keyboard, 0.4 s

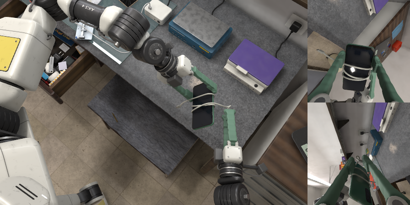R 216 859 265, 10 19 98, 2 98 -19, 20. L 135 862 349, 65 73 -20, 75 -66 6, 75. Camera 1416, -2 94 34, 100 2 0

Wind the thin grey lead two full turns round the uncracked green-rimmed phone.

R> a2 r4 s24 k1 q1 l5 z20 L> x9
